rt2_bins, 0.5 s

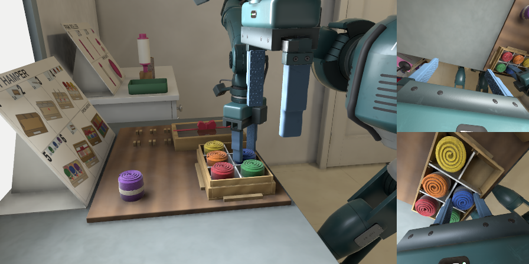R 346 -94 68, 0 1 -100, -71 -70 0, 49. L 399 196 254, 0 0 -100, 0 -100 0, 110. Base. Camera 527 539 357, -11 -93 -34, -99 13 -3

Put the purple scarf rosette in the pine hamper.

0 128 128 128 128 128 128 115 128 128 128 128 128 128 0 128 128 128
